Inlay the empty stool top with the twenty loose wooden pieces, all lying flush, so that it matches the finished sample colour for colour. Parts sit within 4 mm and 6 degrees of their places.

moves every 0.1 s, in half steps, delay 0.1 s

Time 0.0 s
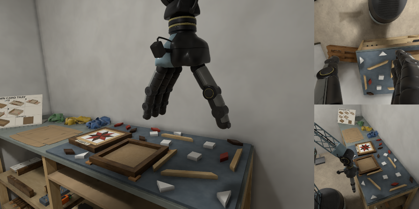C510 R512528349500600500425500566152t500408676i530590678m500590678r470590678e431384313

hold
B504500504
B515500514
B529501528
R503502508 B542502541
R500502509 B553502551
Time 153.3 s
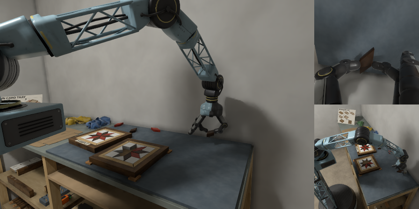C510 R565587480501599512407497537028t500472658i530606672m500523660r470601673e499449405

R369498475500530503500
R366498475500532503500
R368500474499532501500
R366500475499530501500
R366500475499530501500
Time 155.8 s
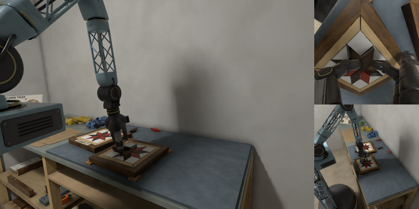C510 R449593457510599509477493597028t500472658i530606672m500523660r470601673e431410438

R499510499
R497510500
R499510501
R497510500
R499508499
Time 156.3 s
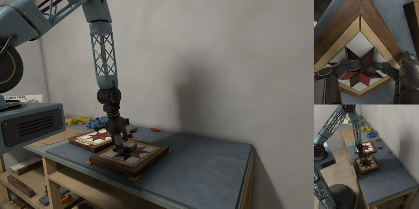C510 R449596457510599511477491597028t500472658i530606672m500523660r470601673e434412439

hold
hold
hold
R500502500t500502499i500503498m500498500
Rt500501500i500501500m500499500
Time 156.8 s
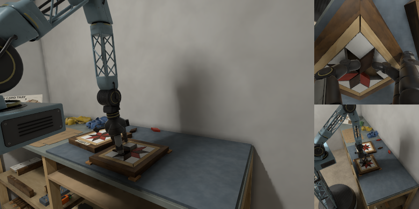C510 R449597457510599512477491597028t500472658i530606671m500523660r470601673e435413439

R500502500t500499500m500501500
Ri500499500
Rt500498500i500499501m500502500
Rt500498500i500498502m500502500
R500496500i500499501r500502499
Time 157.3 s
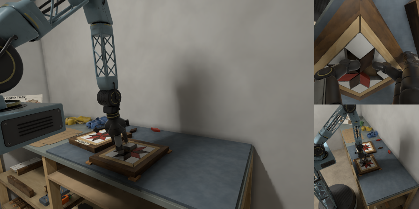C510 R449597457510599512477491597030t500471658i530608670m500525660r470601673e435413439

R500476500t500496500i500498501m500504500
R499456504t500497500i500500499
R494450524499500499500t500498500i500508495m500503500r500509495
R490460548496502499500i500514490m500502500r500514491
R486476572494502497500i500515489r500516489
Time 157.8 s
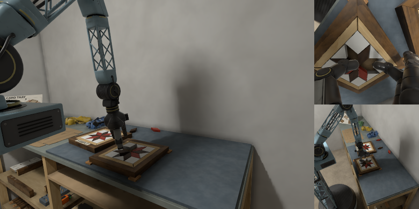C510 R449589460510599511477491597038t500468658i530610669m500529660r470607670e430407435

R482488583491502497500i500511491r500513490
R481492590493500496500r500509493
R477496608491500495500i500504497e418530546
R475500625491500495500r500503498e418542552
R474500632489502495500t500501500i500501499r500501499
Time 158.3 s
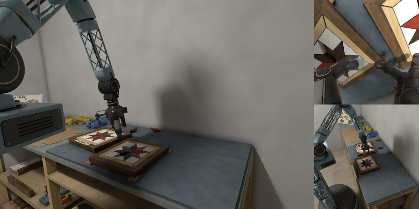C510 R444586484513599504478499598039t500467658i530624657m500530660r470624658e411409443

R472500634490502496500
R472500634491500495500i500502498r500501499
R474502632491500495500i500503497
R474500632491502495500r500504496
R474500632491502495500r500503497
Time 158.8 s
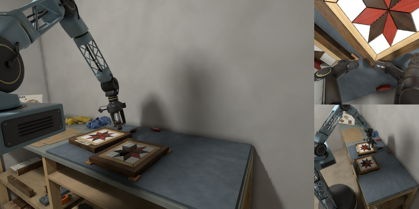C510 R437586518517598494480510597038t500468658i530622659m500530660r470623659e394425457

R476500627491502495500i500504496
R478502622494500494500
R479502612496500496500
R481502601496500496500
R483504591494500497500
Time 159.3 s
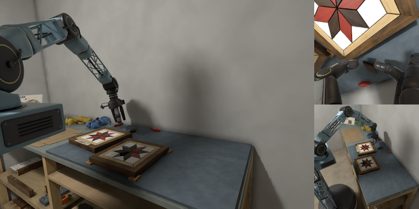C510 R431586549521597486482518597038t500468658i530622659m500530660r470622659e388448469

R485506580494500497500
R489506567497502497500
R490506560499502499500
R490506557499500499500
R493508551499500499500
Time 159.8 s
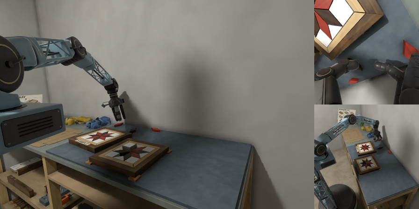C510 R427587568523595481484523596038t500468658i530622659m500530660r470622659e391472476

R495508540499500499500
R498504520
R500502506
hold
hold
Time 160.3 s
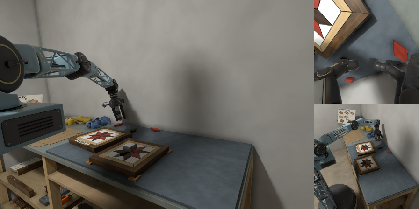C510 R426588575524595480484524596038t500468658i530622659m500530660r470622659e395490478

hold
R500502500
R501514501
R501526501
R503532500
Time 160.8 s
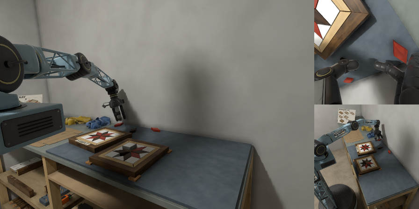C510 R426590575524595480484524596038t500468658i530622659m500530660r470622659e396491478

R501524499
R504512493
R508504486
R515498473
R520498461
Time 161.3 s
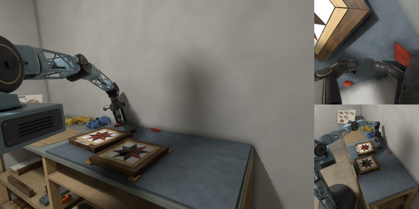C510 R428595573524595480484524596038t500468658i530622659m500530660r470622659e396492478

R524498454e481424493
R523498456
R517498464
R512498476
R507498487
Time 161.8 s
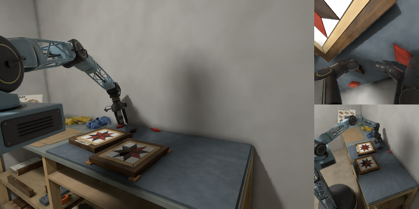C510 R433594563524595480484524596038t500468658i530622659m500530660r470622659e392475477

hold
hold
R500500500
R500498500
R500482500
R500468503500498500500
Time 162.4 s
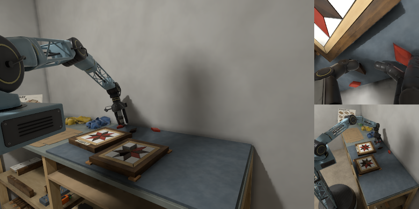C510 R433594562524595480484524596038t500468658i530622659m500530660r470622659e392473477

R495464511503484503500
R489474520506468508500
R483482536509448514500
R480490547509430520500
R476496557509422525500
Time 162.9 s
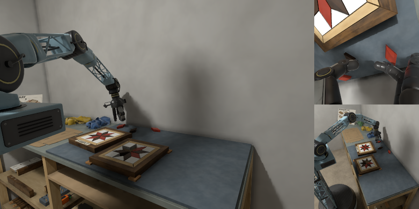C510 R431587568521597491456518588038t500468658i530622659m500530660r470622659e393465475

R479504557508420527500
R479512557505424527500
R480520556502428524500
R486532544500444520500
R491540527499464513500
